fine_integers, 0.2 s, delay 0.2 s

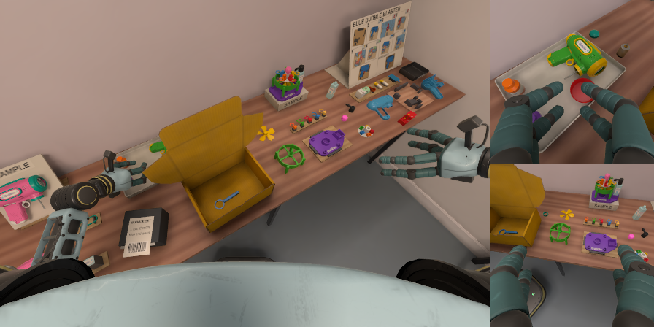R 385 -383 308, 59 49 -64, 64 -77 0, 112, tips 19 -66 131, 19 66 131, -19 66 131, -19 -66 131. L 437 368 120, 72 -14 -68, -19 -98 1, 22, tips 19 19 131, 19 -19 131, -19 -19 131, -19 19 131. Base. Head 0 60. Camera 118 0 711, 50 0 -87, 0 -100 0
38526,-38348,30768,-24537,-8943,-11522,11170,1857,-6586,13115,1857,6574,13119,-1857,6574,13119,-1857,-6570,13121,43685,36766,11999,27948,-2629,12157,2176,1857,1873,13092,1857,-1923,13129,-1857,-1929,13136,-1857,1902,13111,0,0,0,10,10454

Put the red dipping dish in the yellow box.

38587,-38418,30713,-24531,-8949,-11524,11170,1857,-6583,13117,1857,6567,13123,-1857,6567,13123,-1857,-6567,13123,47953,36114,10284,28205,-993,13035,2164,1857,1878,13090,1857,-1884,13122,-1857,-1893,13130,-1857,1911,13106,3,-5,-1,17,10451
